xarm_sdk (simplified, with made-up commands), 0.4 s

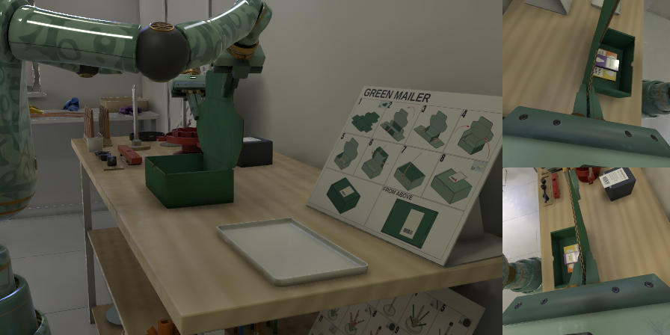R 576 -65 252, -1 64 -77, 100 0 -2, 2. L 571 163 175, 1 -65 -76, -100 -4 3, 2. Base. Camera 150 -1299 332, 36 91 -19, 93 -37 0
right.set_servo_cartesian([576.2, -64.7, 251.6, -178.8, -40.0, 89.1])
right.set_gripper_position(18)
left.set_servo_cartesian([571.5, 162.8, 175.3, 178.1, -40.2, -86.4])
left.set_gripper_position(17)
base.move(0.0, 0.0, 0.0)

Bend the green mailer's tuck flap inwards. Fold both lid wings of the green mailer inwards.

right.set_servo_cartesian([571.1, -64.2, 249.7, -198.4, -38.3, 101.0])
right.set_gripper_position(0)
left.set_servo_cartesian([571.0, 162.7, 175.5, 178.2, -40.2, -86.6])
left.set_gripper_position(3)
base.move(0.0, 0.1, 0.0)
